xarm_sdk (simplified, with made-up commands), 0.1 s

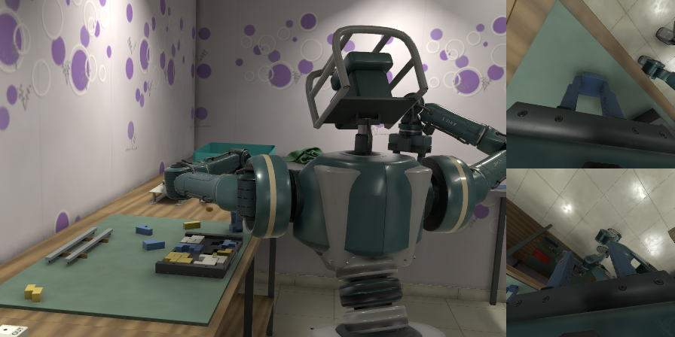R 341 -271 221, -1 0 -100, -78 -62 0, 57. L 556 181 33, 0 0 -100, -98 -18 0, 32. Base. Camera -1118 485 499, 96 -20 -17, -20 -98 3
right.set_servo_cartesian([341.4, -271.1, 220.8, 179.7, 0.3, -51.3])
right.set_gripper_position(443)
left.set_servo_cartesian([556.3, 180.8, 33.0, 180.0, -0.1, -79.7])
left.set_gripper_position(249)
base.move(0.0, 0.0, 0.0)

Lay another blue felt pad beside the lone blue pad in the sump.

left.set_servo_cartesian([556.3, 180.9, 32.9, 180.0, -0.1, -79.7])
left.set_gripper_position(186)
base.move(0.1, 0.0, 0.0)
